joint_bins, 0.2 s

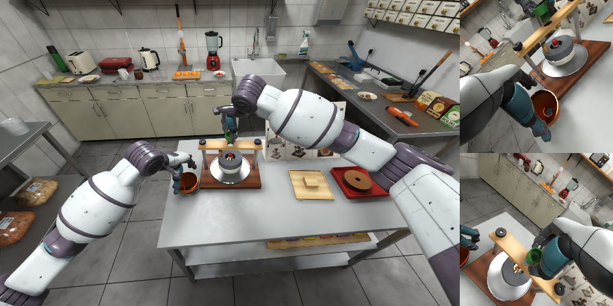R joints 76 32 -66 107 45 -82 50, 704 3 245, -1 0 -100, 96 29 -1, 39, tips 22 27 153, 34 87 155, 8 86 154. L joints 27 40 -24 123 33 -80 23, 586 198 104, 0 0 -100, -96 30 0, 119, tips 22 12 152, 34 -127 155, 9 -128 155. Torso joints 555. Base. Head 1 44. Camera 129 1 689, 72 1 -69, 1 -100 0

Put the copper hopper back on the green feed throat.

128 128 128 128 128 128 128 51 128 128 128 128 128 128 128 128 128 128 128 128 128 128 128 128 255 128 128 128 128 128 128 128 128 128 128 128 128 128 128 128
